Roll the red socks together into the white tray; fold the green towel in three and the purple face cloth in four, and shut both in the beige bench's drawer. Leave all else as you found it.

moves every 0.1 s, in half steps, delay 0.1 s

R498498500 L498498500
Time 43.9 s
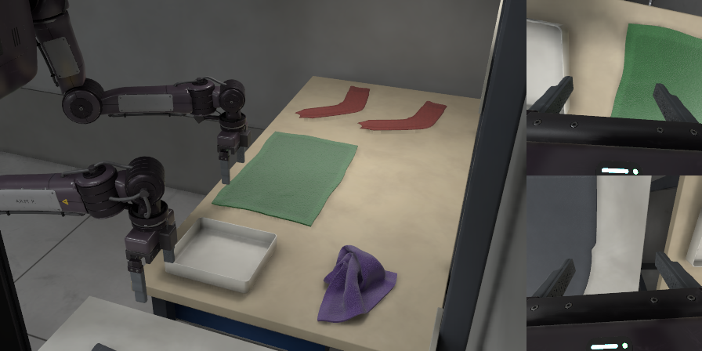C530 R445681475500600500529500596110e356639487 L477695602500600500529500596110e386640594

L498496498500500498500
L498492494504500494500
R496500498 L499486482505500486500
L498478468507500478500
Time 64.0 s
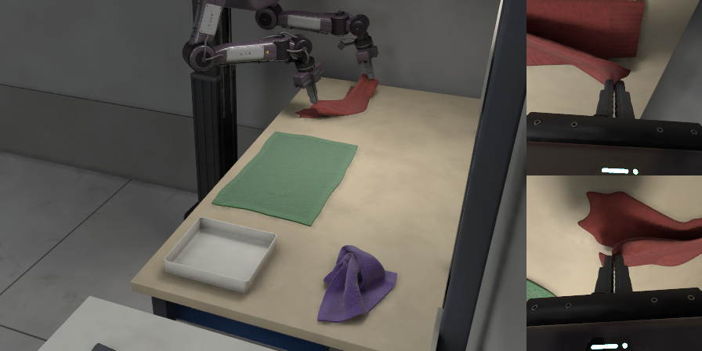C530 R543712760525597504566480573002e446655722 L603712817527596499533491594002e503657847

R475534526483494515500 L474534529499492530500
R477530520486496512500 L476532523499494525500
R478526520489498510500 L478528520500496518500
R481524516493498508532 L482524518502498513531
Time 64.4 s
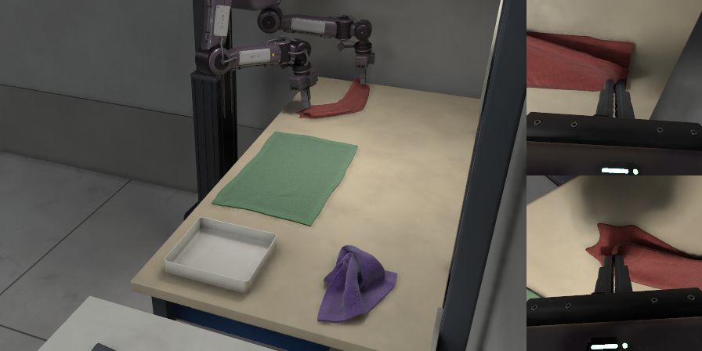C530 R537720765515599494563495578002e457656715 L597721824506600499529499596002e504658837

R489514510 L487514511501500506500
hold
hold
hold
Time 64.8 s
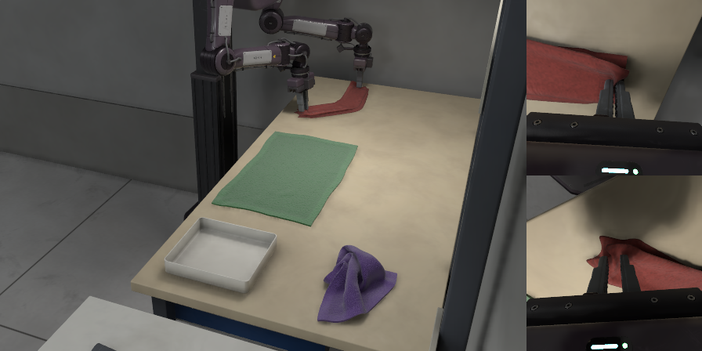C530 R535724768512599490562500578022e460657716 L595724826500600500528500596002e505658836

hold
hold
hold
R499494498 L498494501
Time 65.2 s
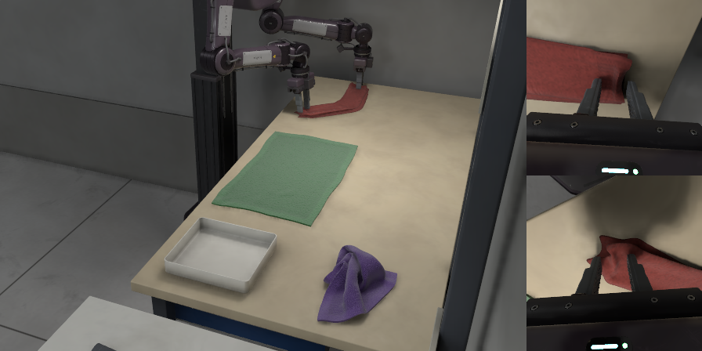C530 R535724768512599490562500578034e460657716 L595724826500600500528500596033e505659837

R498476492504500496500 L496476497500506496500
R496456479508500489500 L495458489496514488503
R495450462512498488500 L489448478496520484500
R496452446515498486500 L484450468499520480505
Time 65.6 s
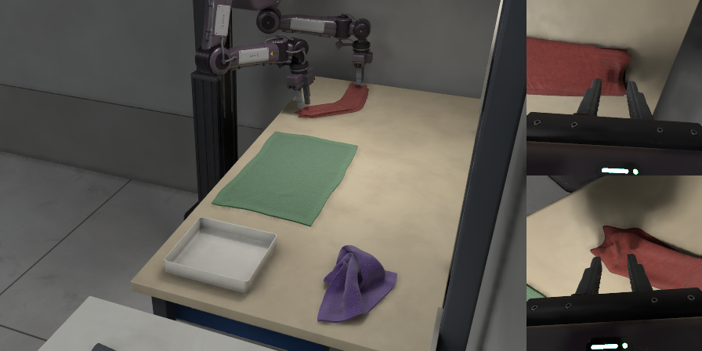C530 R535717765517598495562494578034e456656713 L595718825506600498535500594033e502658836

R495456431514500484500 L480456454500522478500
R494460420511500486500 L477462444497524477503
R493466410502500490500 L476470434497526477500
R494470402492502493500 L471478423496528479500
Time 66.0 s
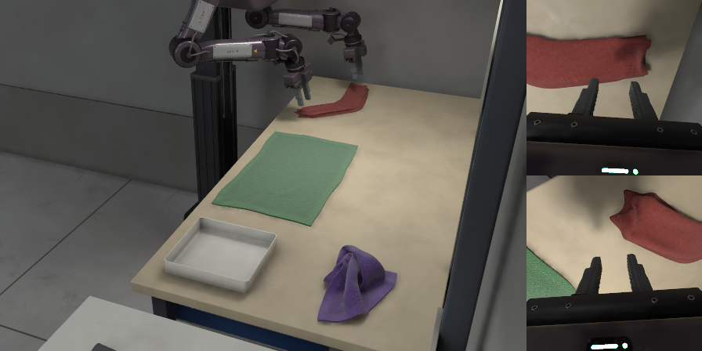C530 R534708749527596505560480577034e434651722 L590709814522597495550493586041e493655843

R497472399486502494500 L465488412496532487500
R496476397483500497500 L461492403496534493500
R495478395483500497500 L455494400495534498500
R496480397483500497500 L449498402494534501503
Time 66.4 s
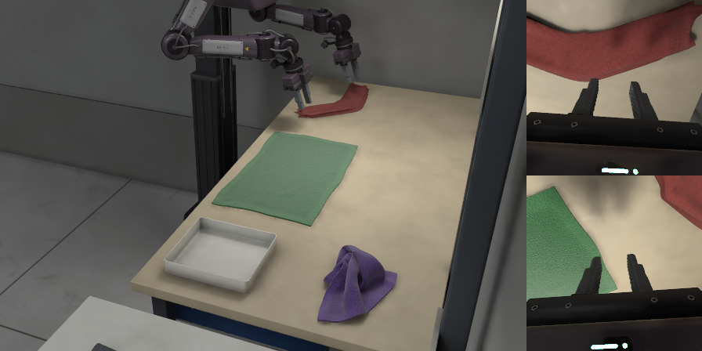C530 R534702727530595495559486579034e427648731 L583706794529595486569489572041e496653858

R493482401482500500500 L438502410495534503500
R494482402482500500500 L425504421499536503500
R495484413483500502500 L416506434503534501500
R496488428486500503500 L410508449505532497500
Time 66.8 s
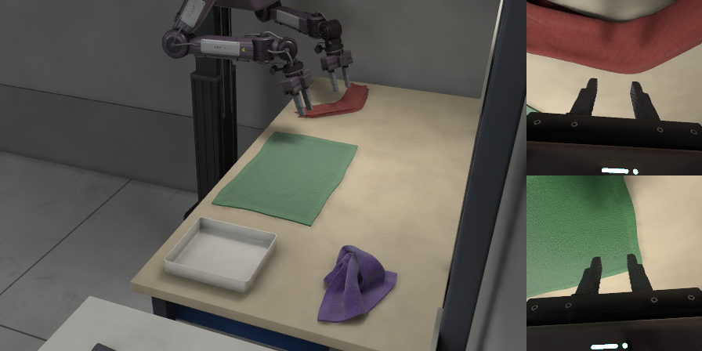C530 R533699705531594483559495581034e428649736 L568707775523595478585492552044e502654860

R496490446489500501500 L406510464509530496500
R496494460 L406510477514528493500
R497496475 L411512493515520495500
L420512502513510498500
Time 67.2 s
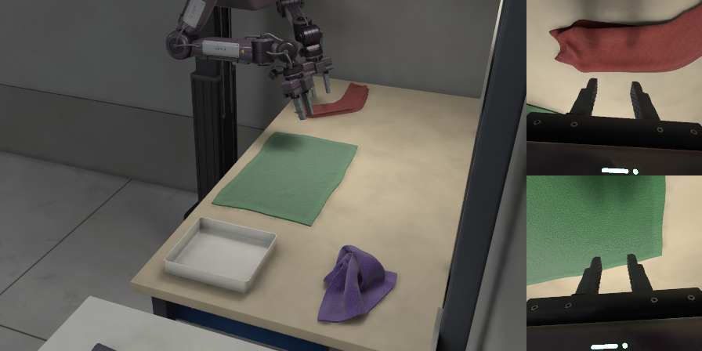C530 R532697693530593478559500581034e431651737 L548709767522596482594484531044e523652867

L433508504507504501500
L446506504504502503500
L464504504502500504500
hold
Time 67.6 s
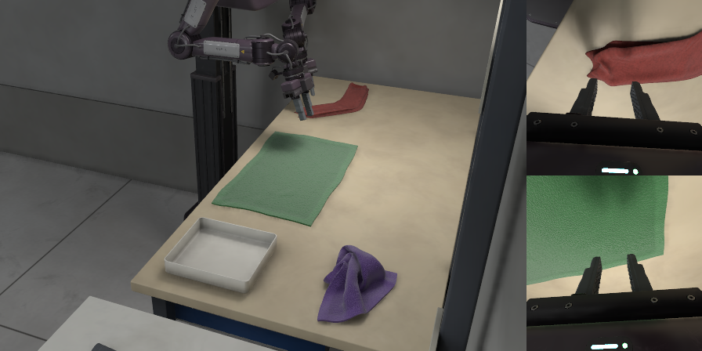C530 R532697693530593478559501581034e432651739 L536711768521597486595483528044e537650865

hold
hold
hold
hold
hold
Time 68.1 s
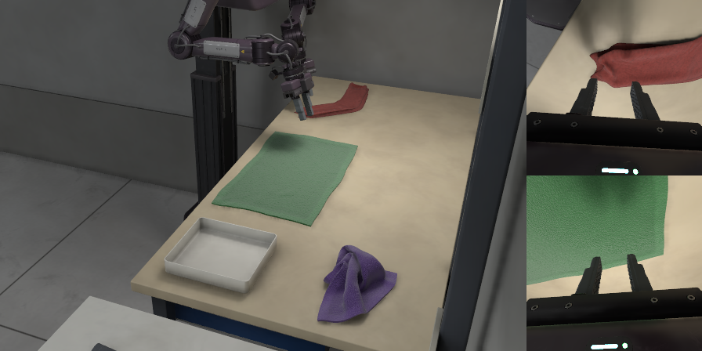C530 R532697693530593478559501581034e432651739 L535711768521597486595484528044e536650865

R501498502
L500500500
hold
hold
L495524494
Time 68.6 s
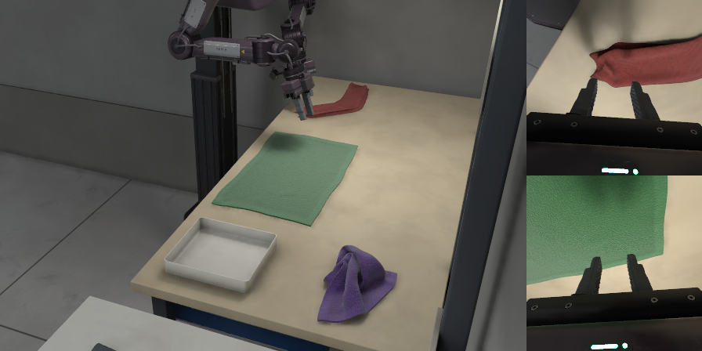C530 R532697693530593478559501581034e432651738 L535711768521597486595484528044e536650864

L488546486
R498500501 L491554487
L494550492
L495538498
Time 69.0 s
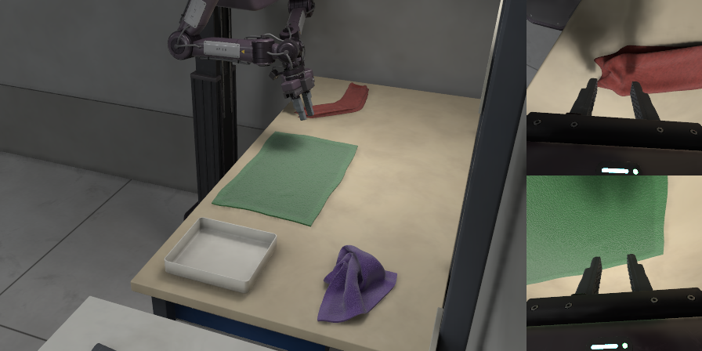C530 R532697693530593478559501581034e432651738 L534721766521597487595483528044e535652861

L498522501497500499484
L506510504
L512504507500500500469
L514502506e497498508
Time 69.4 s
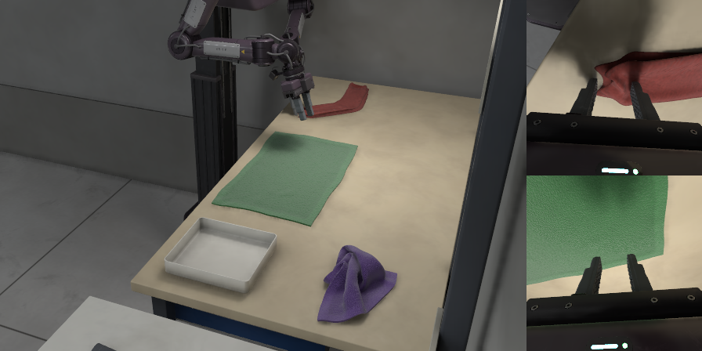C530 R532697693530593478559501581034e432651738 L535726766521597486595483528045e535652860

L516504505
L511502504
hold
hold
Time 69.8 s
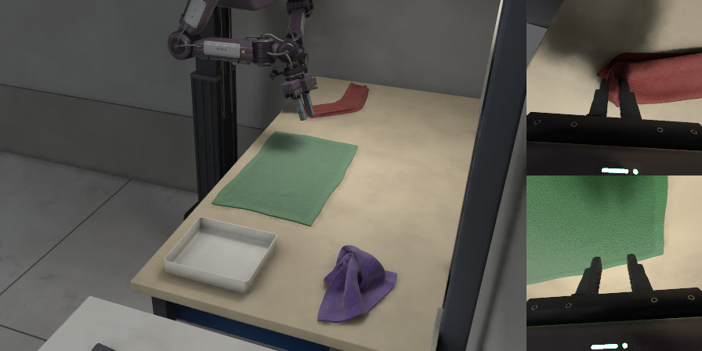C530 R532697693530593478559501581034e432651738 L537726766521597486595484528013e534652861

L499500503500500500493
L499500503500500500493
hold
L498500501
hold
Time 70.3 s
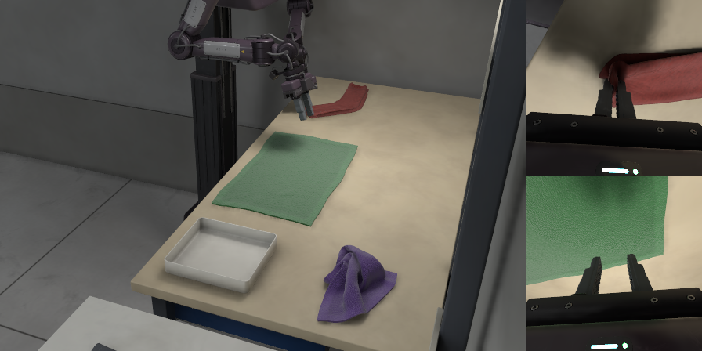C530 R532697693530593478559501581034e432651738 L537726766521597486595484528005e534652862

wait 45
L501496502
L508474503499502503500
L518452505501504506500
L538446508500504509500
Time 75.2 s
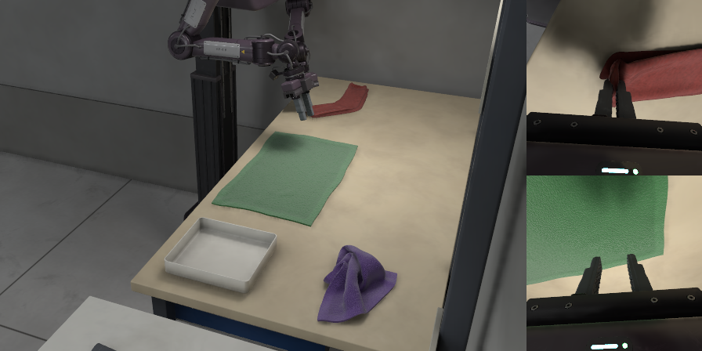C530 R532697693530593478559501581034e432651738 L539722767519597486595485527005e533652863

L558454514500504509500
L568476520502504508500
L569500522502504508500
L554524518501502506500
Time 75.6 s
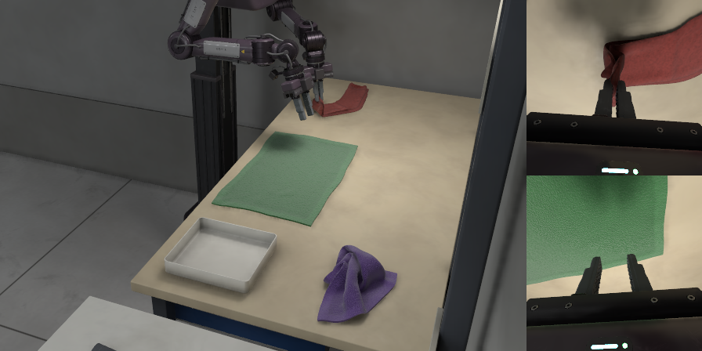C530 R532697693530593477559501581034e432651738 L551715770512598486597492523005e514654863

L532536511501500502535
L516524505
L505506502500500500500
hold
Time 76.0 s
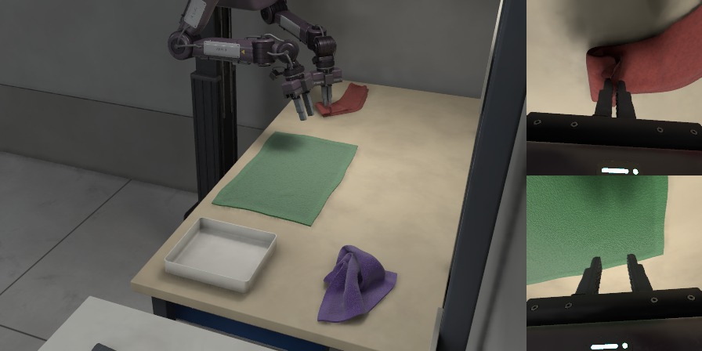C530 R533697693530593478559501581034e432651738 L557721772509599486597494523006e508656857

hold
hold
L506498504
L538490510
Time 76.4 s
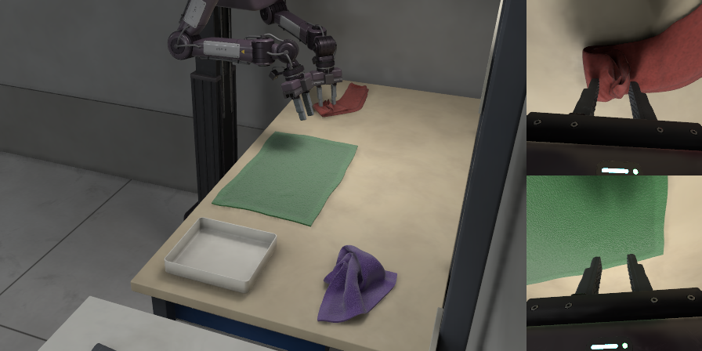C530 R532697693530593478559501581034e432651738 L557720772509599486597494522040e508656857

L562482516
L525466510500498496500
L472456503503498492500
L441466498504496489500
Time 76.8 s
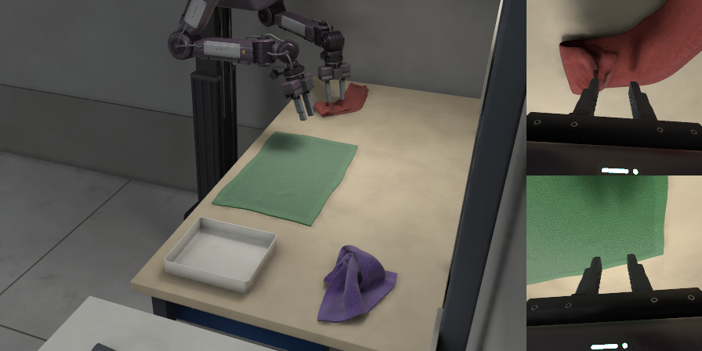C530 R533697693530593478559501581034e432651738 L564715773511598486597492523040e506656853

L431484496502496490500
L439496499
L454500498501500497500
L474500497
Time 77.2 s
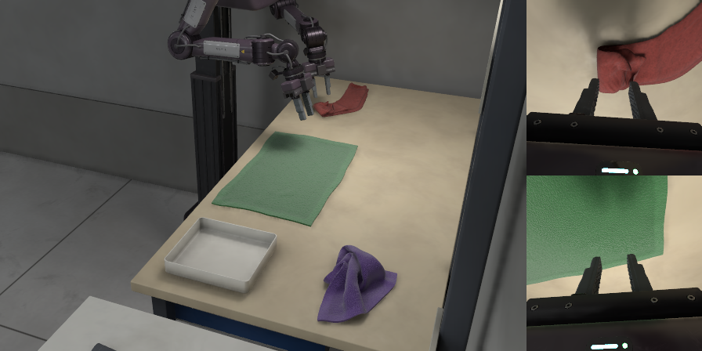C530 R532697693530593477559501581034e432651738 L551712773517598488596486525040e517653866

hold
L496498500
hold
L498504501
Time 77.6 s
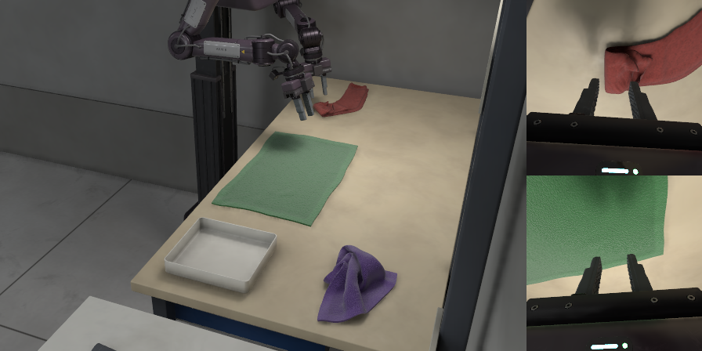C530 R532697693530593478559501581034e432651738 L549712772518598489596486525040e521652867

L504524494498496501500
L505544488498492501500
L504552489500494500500
L504550494500496500500
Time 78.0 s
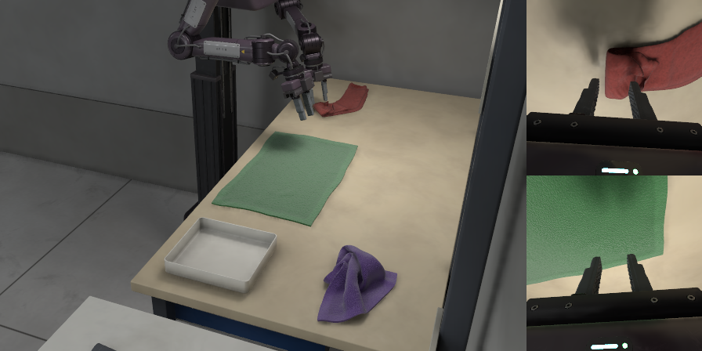C530 R532697693530593477559501581034e432651738 L549718771517598489595486528040e522653865

L499538498
L500522500499498498487
L504510503
L510504506500500500474
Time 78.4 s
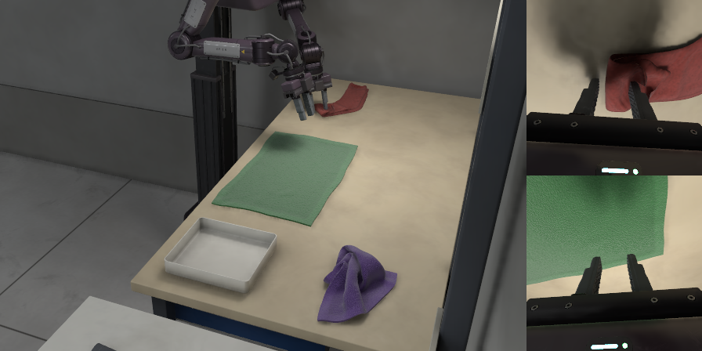C530 R532697693530593477559501581034e432651738 L550726770518598489594486530040e525653863

L512502507
L512502505
L506504504
hold
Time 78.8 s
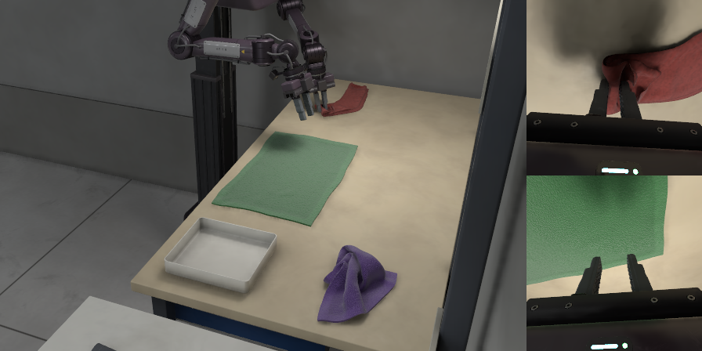C530 R532697693530593477559501581034e432651738 L553726771518598489594486530014e524653863

hold
L499504503500500500493
L499504503500500500493
L499504503500500500493
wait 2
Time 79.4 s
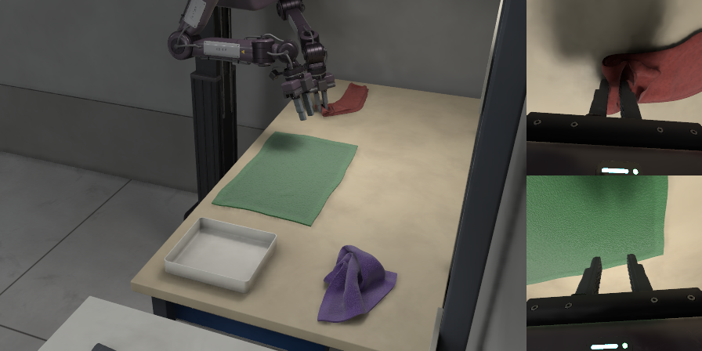C530 R532697693530593478559501581034e433651738 L553726771518598489594486530014e524653863

hold
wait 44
L496502502
L499488503499498503500
L504470504499496503500
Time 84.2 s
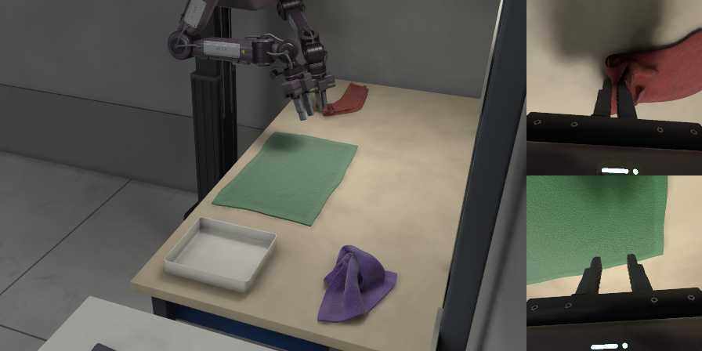C530 R532697693530593477559501581034e432651738 L553725771519598489594485530007e524653863

L514458506500496500500
L525454510500494500500
L538456514500494500500
L548462521501494502500
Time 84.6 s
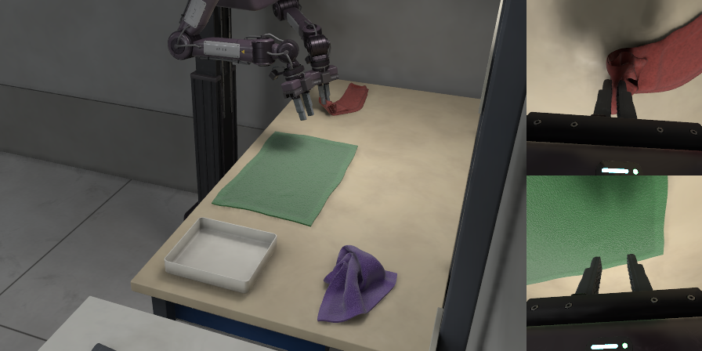C530 R532697693530593478559501581034e432651738 L557718772518598489593487533006e519654863

L556474523501492502500
L559492524500492500500
L551512522500494500500
L539526516500494500500
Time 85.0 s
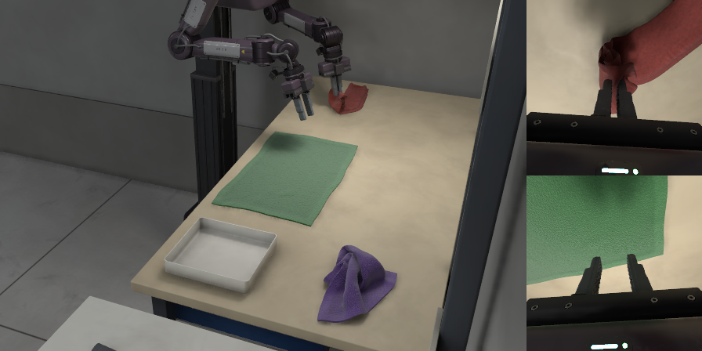C530 R532697693530593478559501581034e432651738 L569712777517598491592488538006e511656858

L525532510
L512530505500500500533
L504518503500500500500
hold
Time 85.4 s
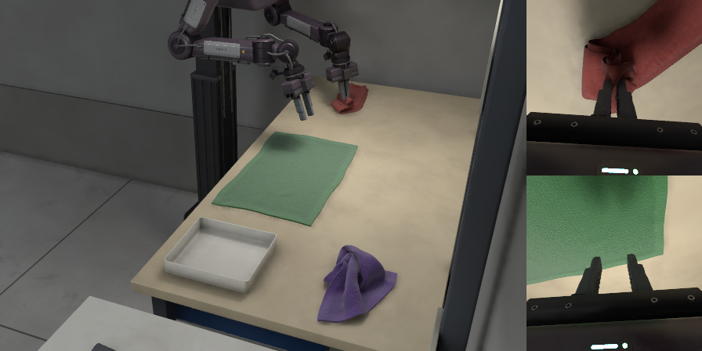C530 R533697693530593478559501581034e432651738 L575719779517598491591488540006e512656856

hold
hold
hold
L501498502
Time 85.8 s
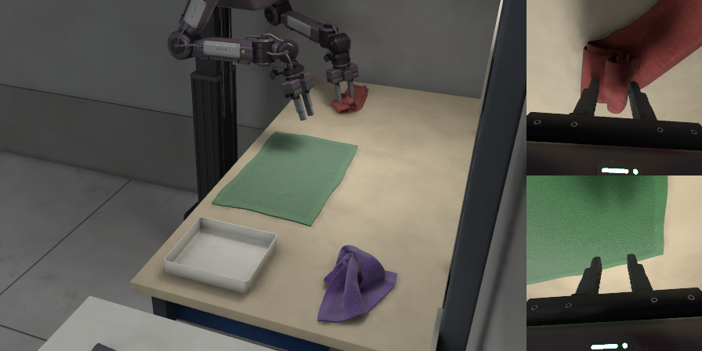C530 R532697693530593477559501581034e432651738 L575719779517598491591488540039e512656856

L518494509
L529488514500500500506
L504470509500504500500
L469456500501506497500
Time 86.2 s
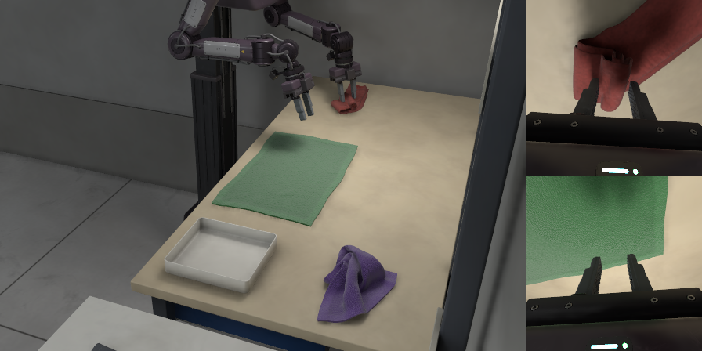C530 R532697693530593477559501581034e432651738 L579718781517598491591488540039e511657854

L445464494501506497500
L437480489501506497500
L444490490
L459496494500502500500
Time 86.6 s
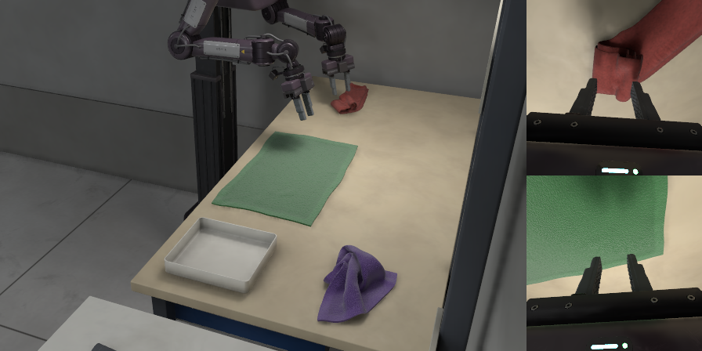C530 R532697693530593477559501581034e432651738 L569711779518598491592486536045e510655860

L478500495
hold
hold
hold
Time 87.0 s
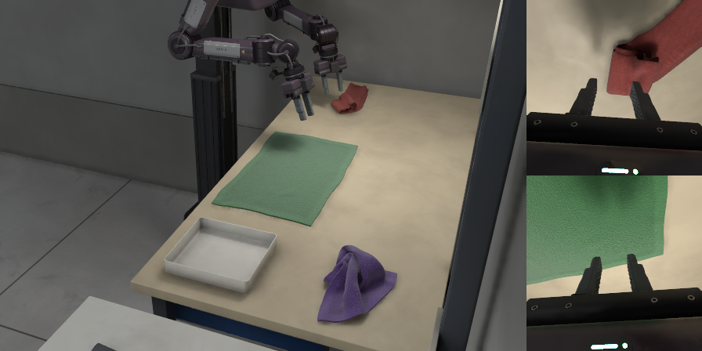C530 R533697693530593478559501581034e432651738 L564711778518598491593486535045e512654863

L505524497500504500500
L513550496502508499500
L513560496503510501500
L508554498501508502500
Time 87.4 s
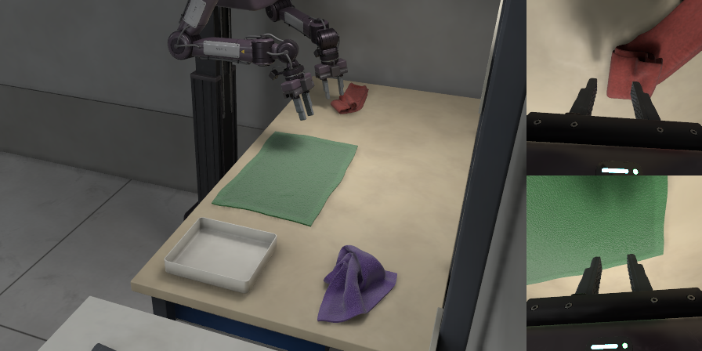C530 R532697693530593477559501581034e432651738 L565716777518598491594486532045e514654862

L502538499500504500500
L501522502499502498484
L504512504
L512506505500500500468
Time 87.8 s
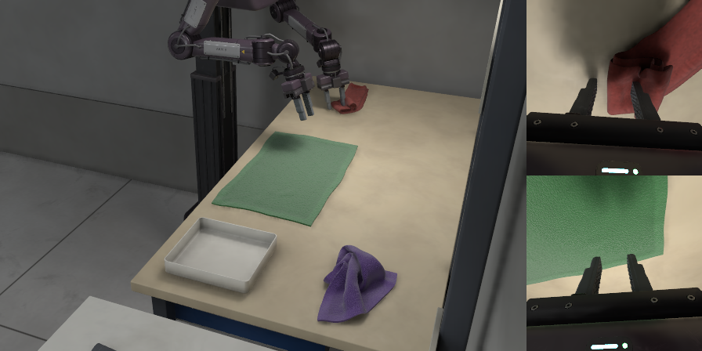C530 R532697693530593478559501581034e432651738 L566725777517598491595486529045e518655861

L517504507
L517504507
L507506505
L499506503501500502492
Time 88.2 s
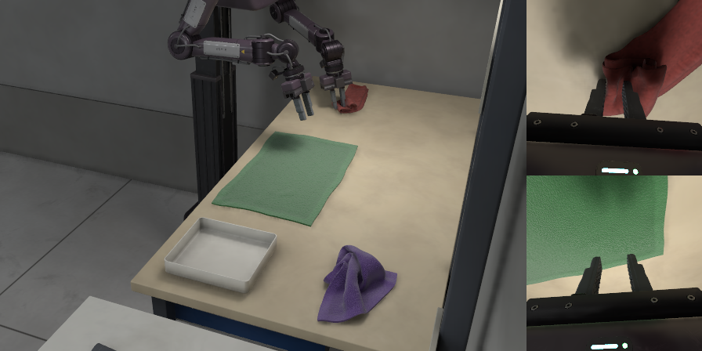C530 R532697693530593477559501581034e432651738 L570725778518598491595485528015e518655861

L496506502501500502493
L496508502
hold
hold
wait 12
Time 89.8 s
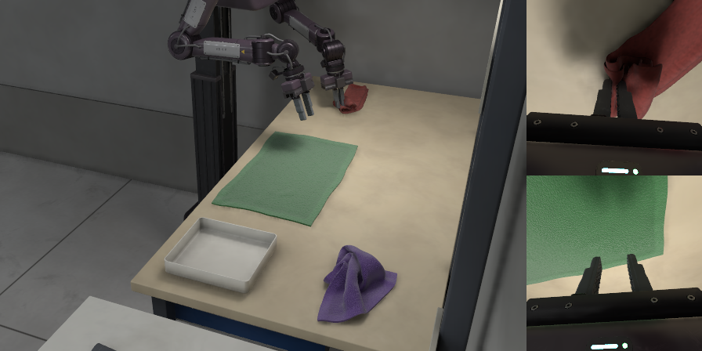C530 R532697693530593477559501581034e433651738 L570725778518598491595485528007e518655860

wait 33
L497502504498494501500
L498490505498486501500
L502478508498480501500
L505468511497476499500
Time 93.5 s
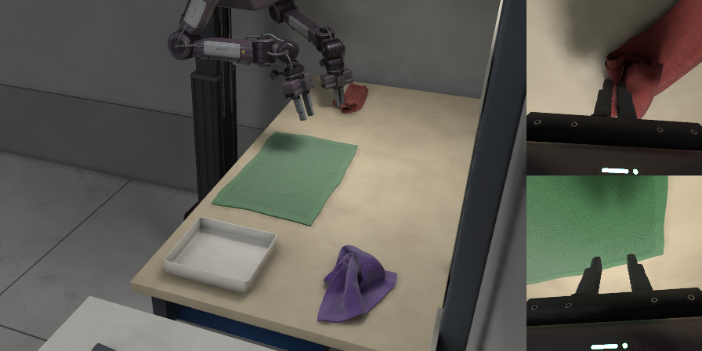C530 R533697693530593478559501581034e433651738 L570724779518598492593486535006e517655860

L508464516497472499500
L513462522499470498500
L515464526499468498500
L518468531497468499500
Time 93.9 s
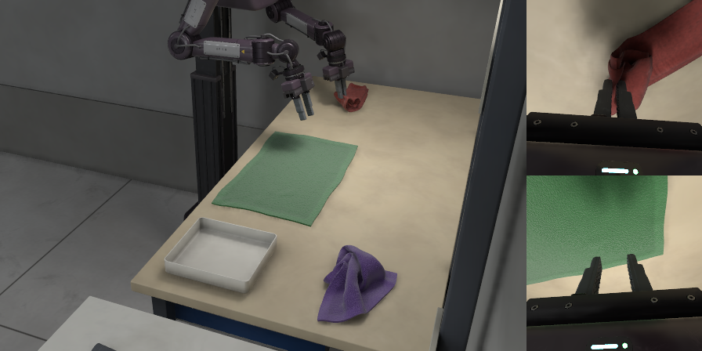C530 R532697693530593477559501581034e432651738 L573716782520598494583486554006e514655861

L521474534497468499500
L522478536499468498500
L523482538499466498500
L524488539497466499500
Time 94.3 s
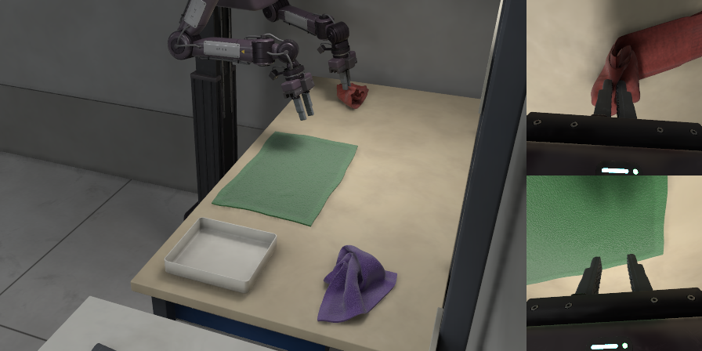C530 R532697693530593478559501581034e432651738 L578711790522597498567486573006e510654862

L523498538497468499500
L523506538499468498500
L522514536499470498500
L516522528499474498500
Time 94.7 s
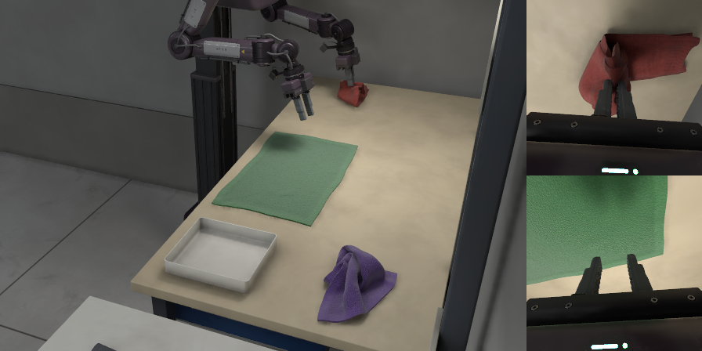C530 R532697693530593477559501581034e432651738 L583711798523597502547487587006e508654862

L512528519500480500500
L507532514500490500500
L504524507499498498534
L499510503
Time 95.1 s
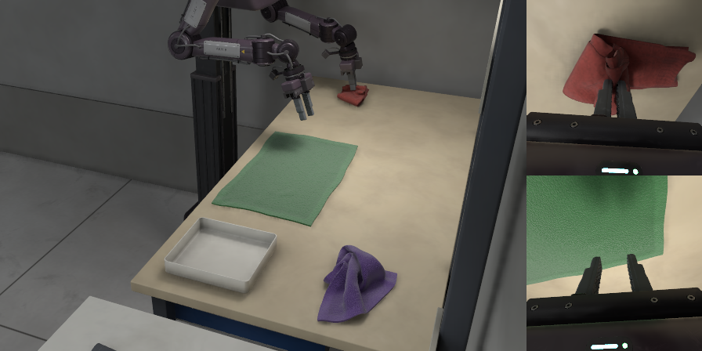C530 R533697693530593477559501581034e432651738 L586717802522597504536488592006e508654862

hold
L498500501
hold
hold
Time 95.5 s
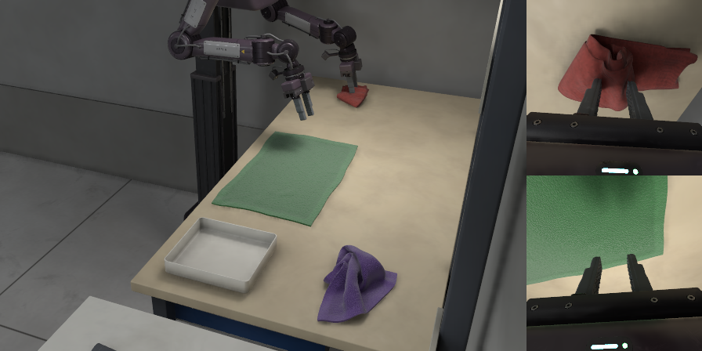C530 R532697693530593477559501581034e432651738 L586718802523597504536488592039e508654862

hold
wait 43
L504496512
L511492530
L503480523500506500504
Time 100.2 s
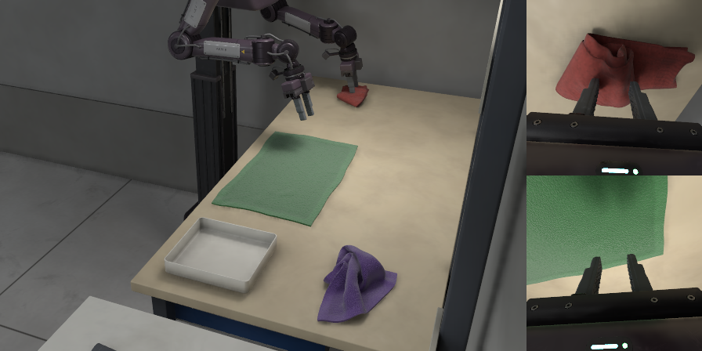C530 R532697693530593477559501581034e432651738 L587717804523597504536487592040e508654862

L480462492500516500500
L463458462502522499500
L456472448502524499500
L459488449502520499500
